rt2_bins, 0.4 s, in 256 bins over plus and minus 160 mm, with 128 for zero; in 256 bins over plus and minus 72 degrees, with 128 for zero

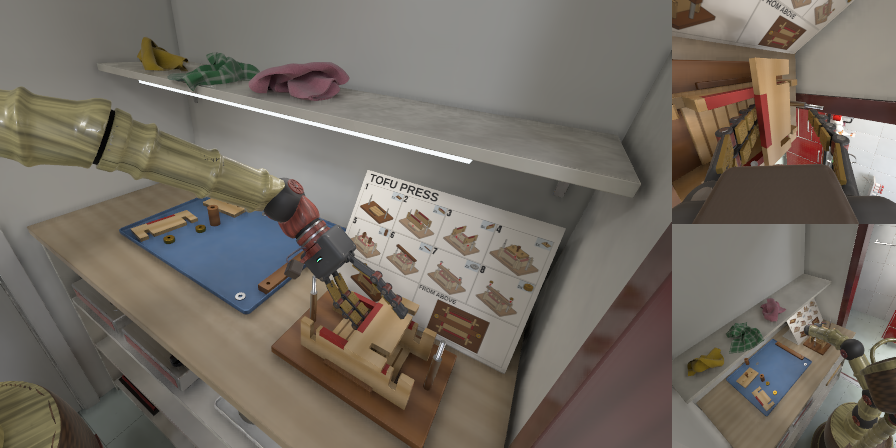R 644 -377 118, 15 -81 -57, 10 -56 82, 79. Base. Camera 278 -572 554, 64 56 -52, 69 -72 6

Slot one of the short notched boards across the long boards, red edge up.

0 129 130 127 128 128 128 102 128 128 128
